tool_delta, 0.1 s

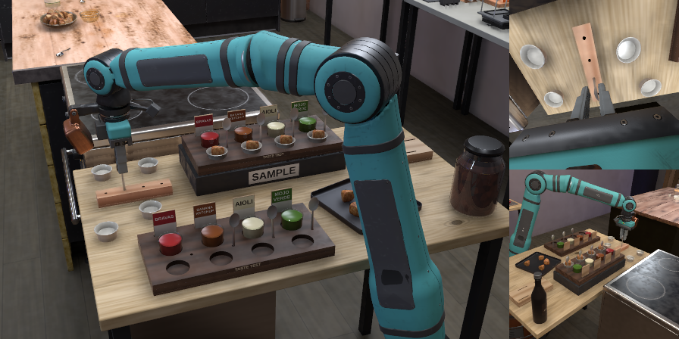R -304 684 1218, 0 100 0, 33 0 -94, 17. Camera 1587, 0 50 87, 100 0 0

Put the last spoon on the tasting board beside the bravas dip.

R500500501500500500497
